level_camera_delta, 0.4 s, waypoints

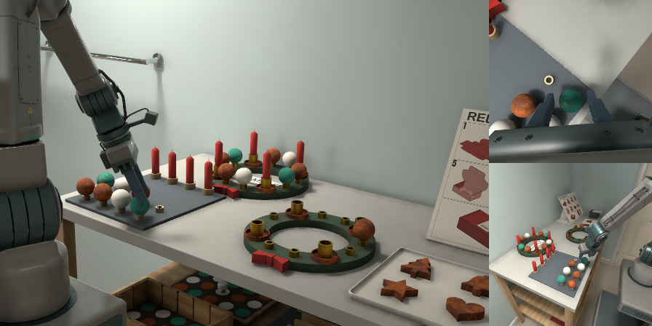R -210 418 1193, 38 92 6, 12 1 -99, 52. Base. Camera 491, 1 28 96, 100 -3 0

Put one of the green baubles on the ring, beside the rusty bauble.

R500535501500500500500
